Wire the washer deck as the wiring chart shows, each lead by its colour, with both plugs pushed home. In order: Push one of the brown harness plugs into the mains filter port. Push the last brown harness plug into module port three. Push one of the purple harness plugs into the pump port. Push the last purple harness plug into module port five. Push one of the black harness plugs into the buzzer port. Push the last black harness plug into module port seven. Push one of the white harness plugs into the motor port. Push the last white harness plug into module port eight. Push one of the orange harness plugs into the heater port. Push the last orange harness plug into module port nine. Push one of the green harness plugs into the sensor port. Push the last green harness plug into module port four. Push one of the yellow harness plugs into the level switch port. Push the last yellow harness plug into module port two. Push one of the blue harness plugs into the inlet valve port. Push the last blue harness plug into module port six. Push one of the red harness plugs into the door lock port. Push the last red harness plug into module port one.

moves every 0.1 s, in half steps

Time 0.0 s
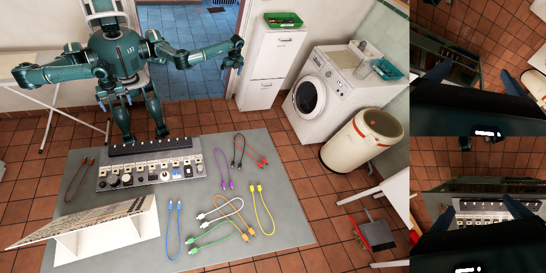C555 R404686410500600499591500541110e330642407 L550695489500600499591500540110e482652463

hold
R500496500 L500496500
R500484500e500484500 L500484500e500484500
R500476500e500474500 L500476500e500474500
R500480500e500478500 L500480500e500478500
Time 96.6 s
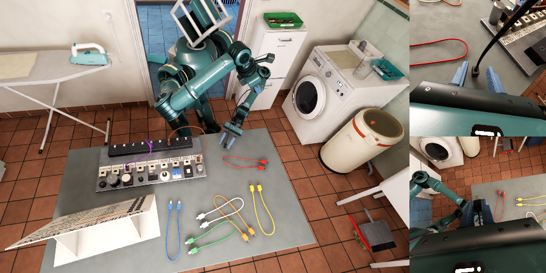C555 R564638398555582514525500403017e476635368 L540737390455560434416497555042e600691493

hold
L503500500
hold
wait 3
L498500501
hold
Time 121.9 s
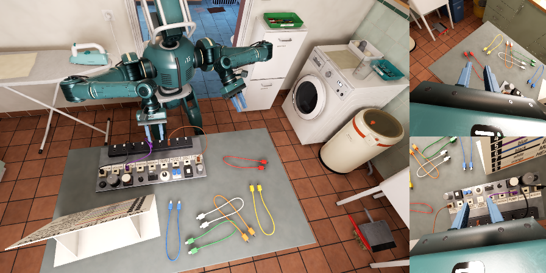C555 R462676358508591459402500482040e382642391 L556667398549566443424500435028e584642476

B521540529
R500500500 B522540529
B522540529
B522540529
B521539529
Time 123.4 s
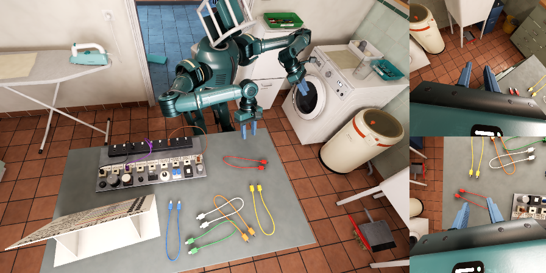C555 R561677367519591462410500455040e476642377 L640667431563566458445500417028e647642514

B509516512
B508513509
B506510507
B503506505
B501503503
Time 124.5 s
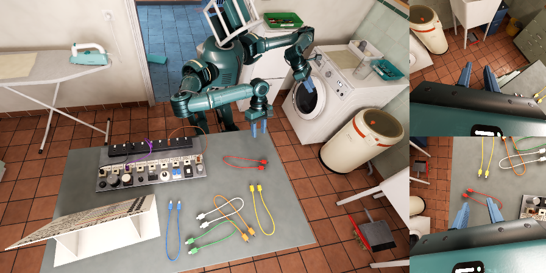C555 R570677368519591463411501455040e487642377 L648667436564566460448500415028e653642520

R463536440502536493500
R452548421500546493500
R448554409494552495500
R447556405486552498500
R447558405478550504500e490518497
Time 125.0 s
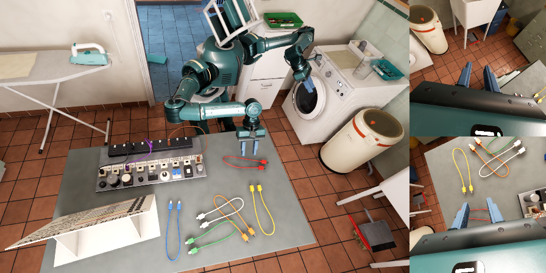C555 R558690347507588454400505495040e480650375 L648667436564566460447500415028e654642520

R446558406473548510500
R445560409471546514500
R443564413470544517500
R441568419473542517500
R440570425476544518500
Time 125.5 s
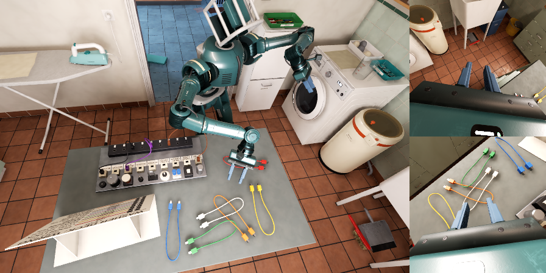C555 R542707323473573437407497537040e485656373 L648667436564566460448500415028e654642520

R438574432478544514500e543526491
R437576437482544509500e541534492
R435576441485544506500e544544492
R439574448486544505500
R453558460488534504500
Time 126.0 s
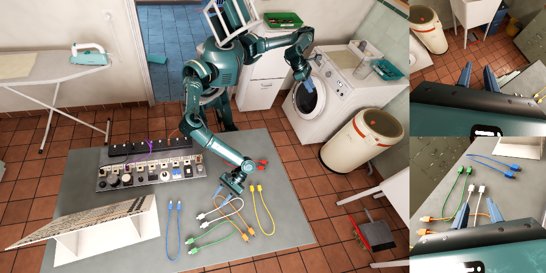C555 R525727306442560445431498572040e497666371 L648667436564566460448500415028e653642520

R469540475492522503500
R486518488497512500500
R498506497
R500500500500500500500
hold
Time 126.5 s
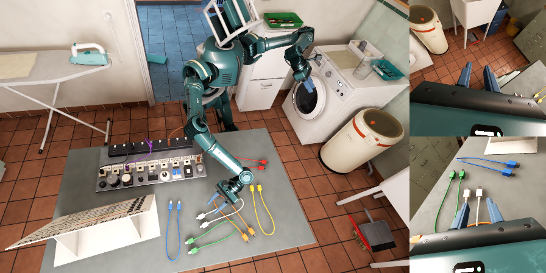C555 R521732303435557450439500579040e501671371 L648667436564566460448500415028e653642520

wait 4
R499500498
hold
hold
hold
R484510492500500500494
R467518482
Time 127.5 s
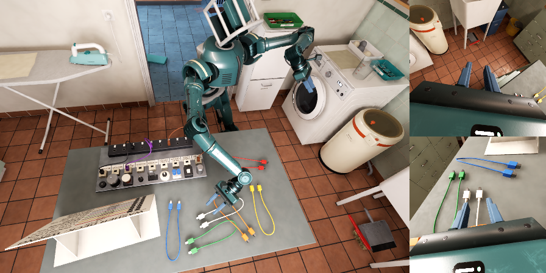C555 R518733302435557450439500579035e500671371 L648667436564566460448500415028e653642520

R457524475500502500500
R461524474
R471520481
R482514489
R487514492
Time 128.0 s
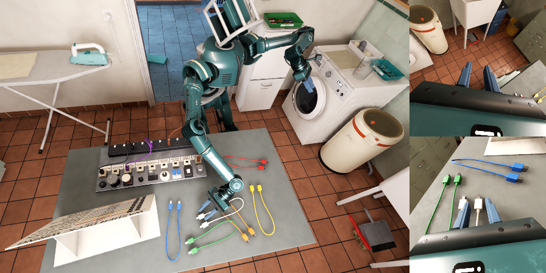C555 R510738297435557450439500580034e498675371 L648667436564566460448500415028e653642520

R491516494500500500497
R494516495
R495514496
R497510500
hold
hold
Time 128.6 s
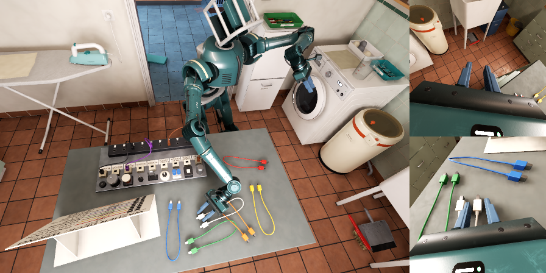C555 R509741296435557450439500580031e499677372 L648667436564566460448500415028e653642520

hold
hold
R500504500
R500502500500500500469
hold
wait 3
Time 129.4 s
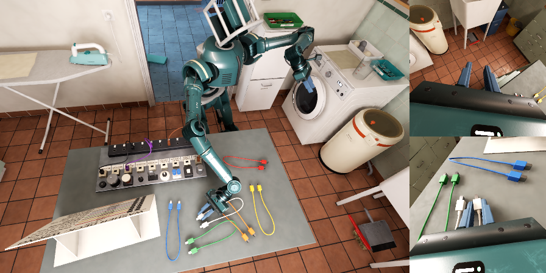C555 R509741296435557450440500580017e499677372 L648667436564566460448500415028e653642520

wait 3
R500488500
R502472499 L499502498500502500500
R506446498502496499500 L487508492500512500500
R515426497503490500500 L474516485501526502514
R526410495504480499500 L454528474503544500500
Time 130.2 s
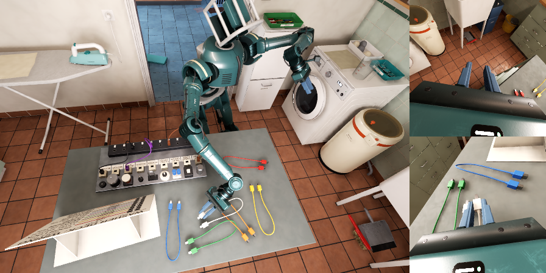C555 R510731295437558448437499577017e495671371 L645669434560566455440500420028e654644521

R535402494504474499500e470446502 L438538466503558500500
R540398493508472497500e472446506 L424542464501566502500
R544396492511470495500e478450507 L418546466502568503500
R544392492516466491500e474452509 L409550467501568504500
R547388493518462487500 L400552472499568506500
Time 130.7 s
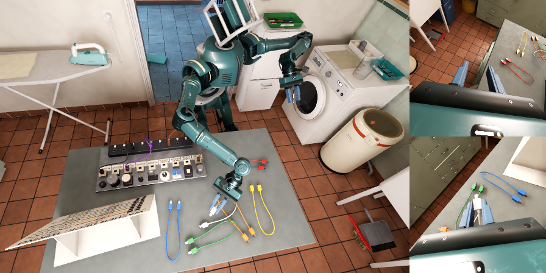C555 R521703294455565439418497557017e487657373 L625681425524568431406500467042e657652523

R545386497523456483500 L391556476498568507500
R544382502525450484500 L386562480493568508500
R537380510525444489500 L383564482488566507500e503550478
R534382520518440494500 L384566483484564505500e502548472
R527386527510436497500 L391566483480562503500
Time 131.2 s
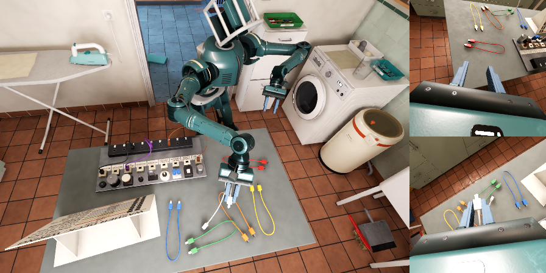C555 R532672296493581442401500512017e482647376 L594697420475562426404495528042e658664518

R521388532504436499500 L401562483477558502500
R513390528500448500500 L423550487480546503500
R510394520497466500500 L450534492485532503500
R507416510497482500500 L475516496492518503500
R502442503
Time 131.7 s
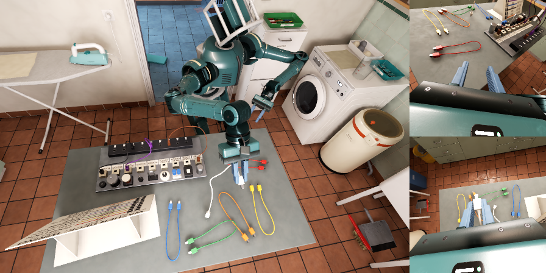C555 R536644302517582445404500472017e483638379 L577708417447550431421500561042e656674511

R500472500
R500492500 L500502500
hold
hold
hold
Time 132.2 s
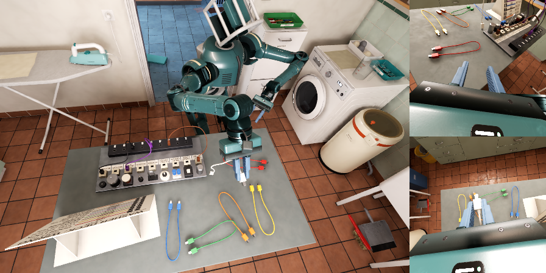C555 R536640302517582445404500471017e485636379 L577708417447550432421500561042e656674511

hold
hold
L497500500
hold
hold
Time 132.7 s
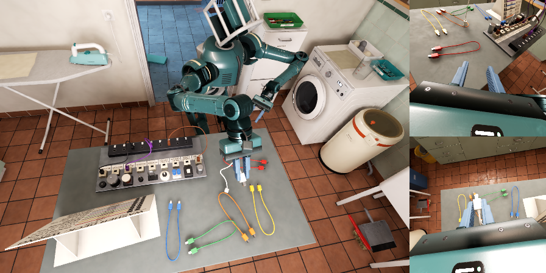C555 R536640302517582445404500471017e485636379 L577708417447550432421500561042e656674510

hold
hold
hold
hold
hold
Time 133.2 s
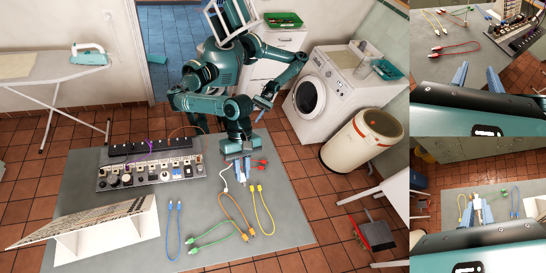C555 R536640302517582445404500472017e485636379 L576708417447550432421500561042e656674510

hold
hold
hold
hold
R506482508500498500500e506486505 L502502499
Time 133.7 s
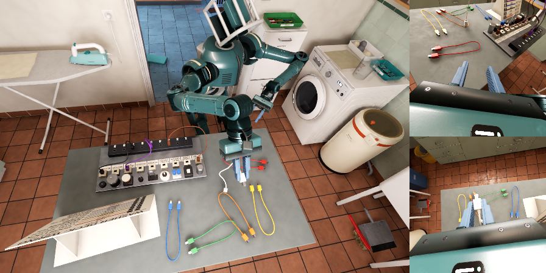C555 R536640302517582445404500472017e485636379 L576708417447550432421500561042e656674510

R515460517500494500500e517474510
R528434532500486500500e531462515 L503504498500498500500
R542420544501476502500 L505510494
R556414556500464500500 L507514490500498500500
R567420568500454500500 L509518486500496500500
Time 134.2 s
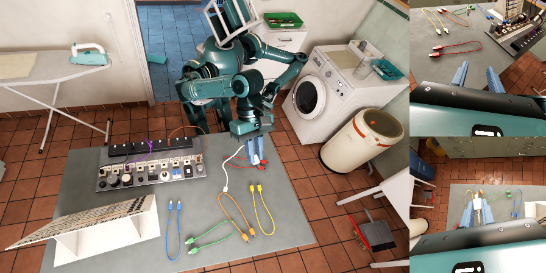C555 R545623312526582449411500455017e494626384 L578710416448550431420500560042e656676510

R576432583500444500500 L510520483500494500500
R585444599500436500500 L513522481500494500500
R592458616500430500500 L515524479500494500500
R593474627500428500500 L513526478500494500500e496508488
R591490634502426499500 L515526477500494500500e496512491
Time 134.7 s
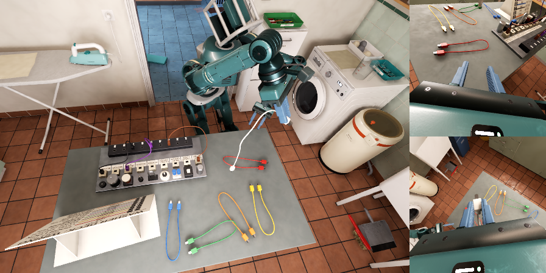C555 R568609340550582472452499412017e503620389 L581716410451550428417500556042e655680508

R585506636503426500500 L515526477500494500500e495520494
R575524633503428500500 L513526478500494500500
R565538623502430499500 L513524481
R551550607502436499500 L511520482500496500500
R539562593503444500500 L511520485500494500500
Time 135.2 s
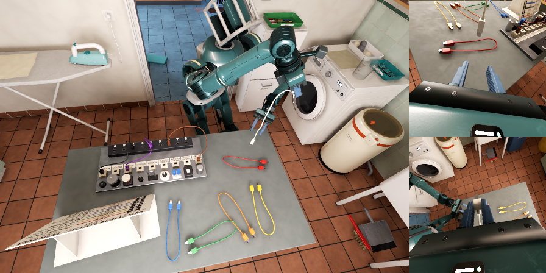C555 R587616373557582508515499401017e507626385 L584723404455550426415500552042e654685505

R531574576503456500500 L509516486
R526580563502466499500e494544475 L507512490
R519582543502480499500e485542476 L502508493500498500500
R515578527503490500500 L500504497
R508562511
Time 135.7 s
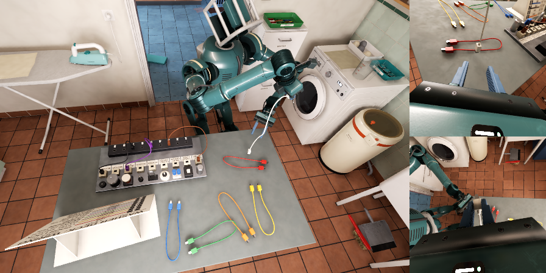C555 R594636388552582524542500409017e506637378 L586726402457550425413500550042e653687504

R502540503 L502500499
R500520500500500500500
R500506500
hold
hold
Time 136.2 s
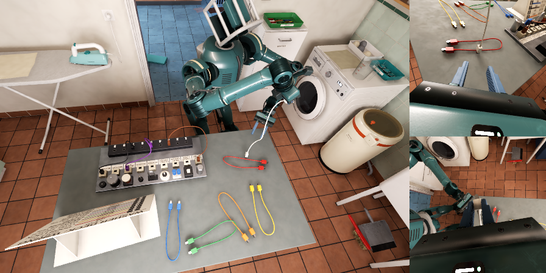C555 R594642389552582524542500409017e504640377 L586726402457550425413500550042e653687504

L492504489499496498500
L482510476497490500500
L468520456496482501500
L459524444493478500500e443588455
L455524439493476500500e433584452
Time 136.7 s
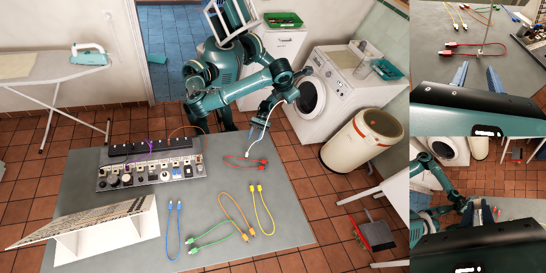C555 R594642389552582524542500409017e504640377 L580729393465547419408501540042e645701498

L459522441493478500500e430574455
L469522448494484499500e443552463
L481522457497490500500e459528471
L488520464e471512477
L490518470e477506479
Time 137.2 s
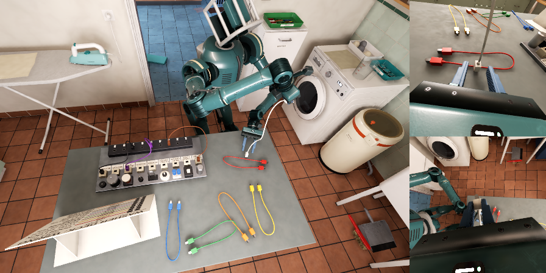C555 R594641389552582524542500409017e504640377 L573735380476544414404502528042e631713488

L492516476e485502483
L494512485
L497504492
hold
hold
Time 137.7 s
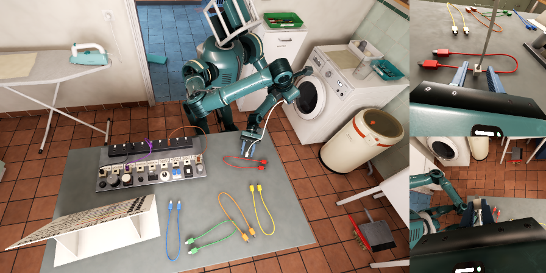C555 R594642389552582524542500409017e504640377 L571737376476544414404502528042e629713485

L500498500500500500460
L500500500500500500460
L500500500500500500461
hold
hold
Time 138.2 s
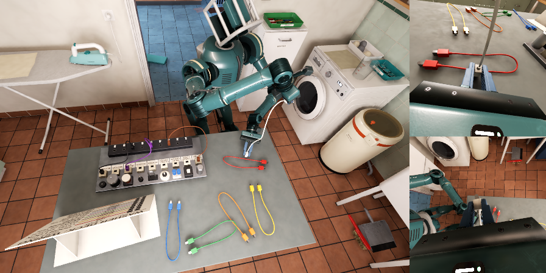C555 R594642389552582524542500409017e504640377 L571737376476544414404502528014e629713485

hold
hold
hold
R500484497502506499500 L500484500
R502464496502512496500 L500464500
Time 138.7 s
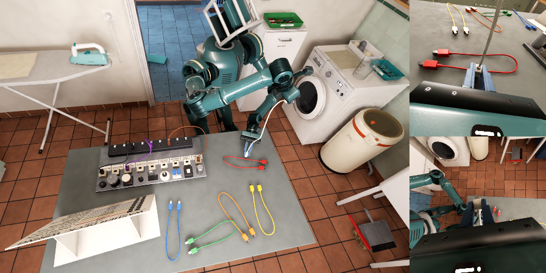C555 R594640388553582524541501409017e504639377 L571736376476544414404502528013e629713485

R502440493501520494500 L502438499
R503422490501528492500 L502420499
R505412489502532489500 L500408500e520448480
R503410488502532489500 L500408500e519444479
R503410488502532489500 L500408500e517444480
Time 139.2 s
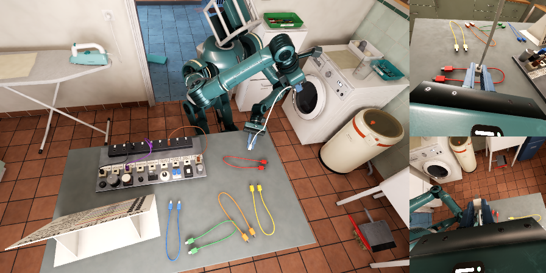C555 R595620386564576511517500401017e506629382 L571715376476544414404502528013e633702481

R503412488500532490500 L499408498498500501500e513448481
R502410486500532490500 L499406498
R502410486499532488500 L500406500
R502410486499532488500 L500408500
R503416488497530490500 L499414498
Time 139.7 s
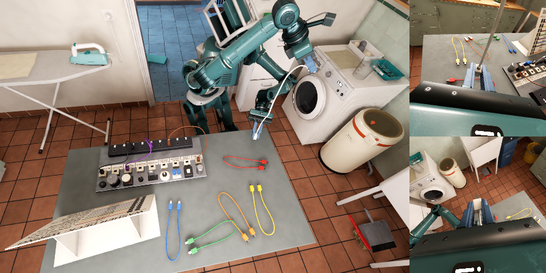C555 R595596382571570491487500401017e510616393 L571690377476544414404502528013e636687476

R503434490497524492500 L500432497
R500456493498518494500 L502452499
R501478494 L500476500
hold
R500500500
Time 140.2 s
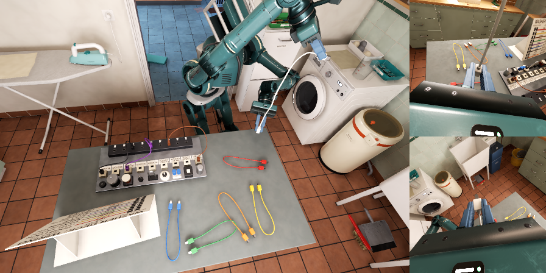C555 R595585381572566481474500403017e514610401 L571679376476544414404502528013e636681473

hold
L500500500
hold
B500499499
B498497498
